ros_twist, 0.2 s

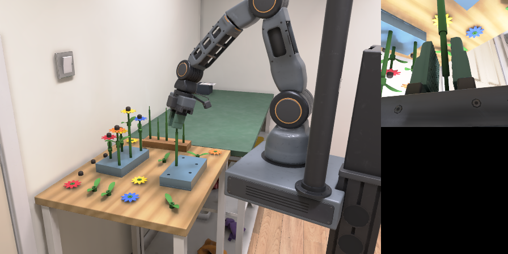R 436 81 197, 13 28 -95, -91 42 0, 18. Base. Camera -198 960 544, 52 -80 -31, -84 -55 1

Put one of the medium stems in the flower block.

twist: {linear: {x: 0.000, y: 0.001, z: 0.018}, angular: {x: 0.00, y: 0.00, z: 0.00}}
gripper: {position: 0.018}
cmd_vel: {linear: {x: 0.000, y: 0.000}, angular: {z: 0.00}}
